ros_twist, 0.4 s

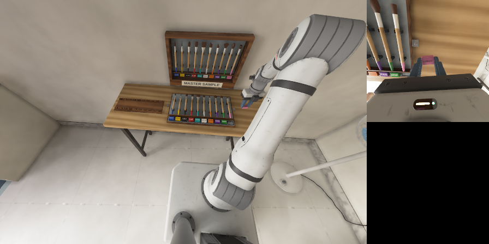R 543 -197 69, 0 0 -100, 14 -99 0, 31. Base. Camera -5 156 655, 55 4 -83, 8 -100 0

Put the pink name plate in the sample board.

twist: {linear: {x: -0.166, y: 0.147, z: -0.022}, angular: {x: -0.01, y: 0.01, z: -0.26}}
gripper: {position: 0.001}
cmd_vel: {linear: {x: 0.000, y: 0.000}, angular: {z: 0.000}}
